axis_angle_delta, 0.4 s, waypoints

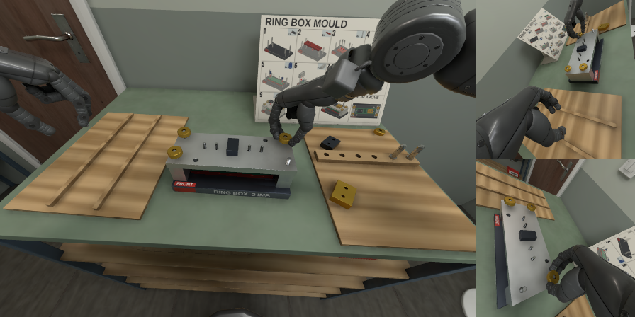R 509 -137 101, 0 0 -100, 80 60 0, 20, tips 15 28 124, 24 63 125, 6 64 125, -10 43 56, -22 42 51. L 506 281 151, 1 -1 -100, -60 80 -1, 34, tips 15 -23 124, 24 -71 125, 6 -71 125, -10 -40 66, -22 -39 60. Base. Head -4 30. Camera 227 -6 336, 68 -7 -73, -7 -100 2

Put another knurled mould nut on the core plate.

right position: 0.0 0.0 0.0; rotation: -0.18 0.90 0.39 0.1; gripper: 3.6; thumb: 0.0 -0.9 0.0; index: 0.0 1.0 0.0; middle: 0.0 1.0 0.0; ring: 0.0 -0.2 0.2; little: 0.1 -0.1 0.2
left position: 0.0 0.0 0.0; gripper: 3.4; thumb: 0.0 0.0 0.0; index: 0.0 0.0 0.0; middle: 0.0 0.0 0.0; ring: 0.0 0.0 0.0; little: 0.0 0.0 0.0
base: 0.0 0.0 0.0
head: 0.1 0.0
